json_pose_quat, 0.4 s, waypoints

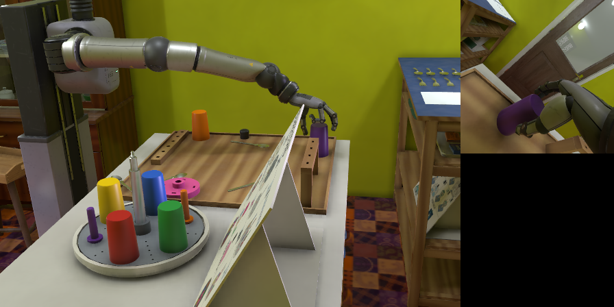R 766 -96 880, 26 -3 -97, 96 -10 26, 66, tips 12 0 104, 20 78 105, 6 78 105, -9 34 55. Base. Camera 863 -1429 1336, -24 90 -37, 97 24 -4
{"arm": {"position": [0.766, -0.096, 0.880], "rotation": [0.098, 0.737, 0.663, 0.086], "gripper": 0.066, "thumb": [0.012, 0.000, 0.104], "index": [0.020, 0.078, 0.105], "middle": [0.006, 0.078, 0.105], "ring": [-0.009, 0.034, 0.055]}, "base": [0.000, 0.000, 0.000]}

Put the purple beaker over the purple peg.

{"arm": {"position": [0.765, -0.097, 0.879], "thumb": [0.012, 0.000, 0.105], "ring": [-0.009, 0.034, 0.056]}}
